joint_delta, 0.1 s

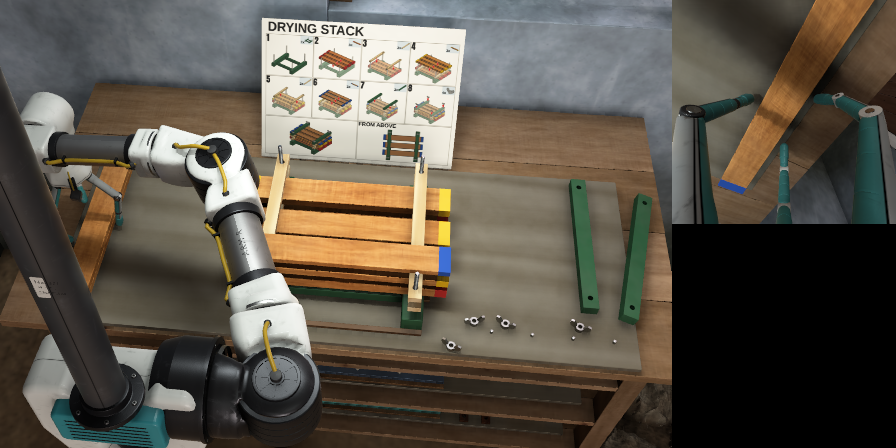R joints 97 -17 -99 69 95 -82 -5, 538 285 39, 0 0 -100, -1 100 0, 102, tips 0 -58 200, 49 29 200, -50 29 200. Torso joints 283. Base. Camera -348 -327 1302, 59 7 -81, 10 -99 -1

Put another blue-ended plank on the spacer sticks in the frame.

R495499497498496503500501t500500500i500500500m500500500
